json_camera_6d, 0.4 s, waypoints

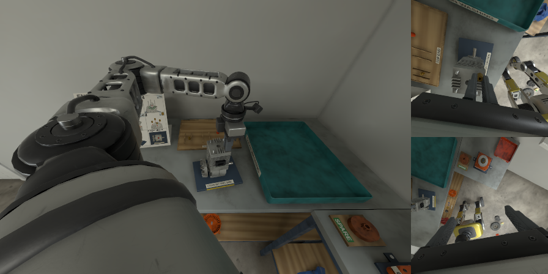R 370 51 -42, 0 74 67, 60 53 -59, 110. L 78 30 483, -1 74 67, 13 67 -73, 12. Base. Head 53 42. Camera 551, 0 -74 -67
{"right": {"position": [0.370, 0.051, -0.042], "rotation": [0.798, -0.405, 0.447, 0.603, 0.534, -0.593], "gripper": 0.110}, "left": {"position": [0.078, 0.030, 0.483], "rotation": [0.991, -0.084, 0.105, 0.134, 0.668, -0.732], "gripper": 0.012}, "base": [0.000, 0.000, 0.000], "head": [0.924, 0.734]}

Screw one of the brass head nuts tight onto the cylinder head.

{"right": {"position": [0.371, 0.052, -0.042], "rotation": [0.798, -0.404, 0.447, 0.603, 0.535, -0.592], "gripper": 0.110}, "left": {"position": [0.081, 0.031, 0.481], "rotation": [0.695, 0.480, -0.535, -0.719, 0.464, -0.517], "gripper": 0.000}, "base": [0.001, 0.000, 0.000], "head": [0.923, 0.734]}
